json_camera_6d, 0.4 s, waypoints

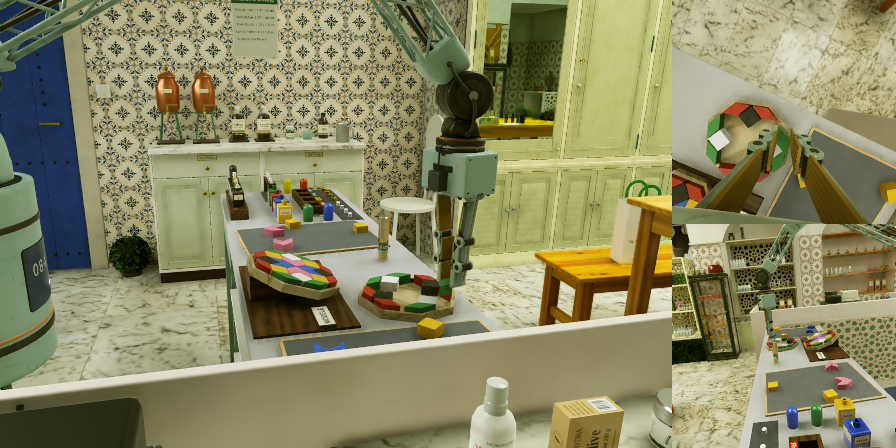R 227 95 1048, -1 96 26, 52 23 -82, 23. Camera 1204, 1 -96 -27
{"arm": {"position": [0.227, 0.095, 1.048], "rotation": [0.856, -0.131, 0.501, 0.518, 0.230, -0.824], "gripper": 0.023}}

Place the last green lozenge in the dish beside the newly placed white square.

{"arm": {"position": [0.227, 0.100, 1.052], "rotation": [0.855, -0.133, 0.501, 0.518, 0.237, -0.822], "gripper": 0.000}}
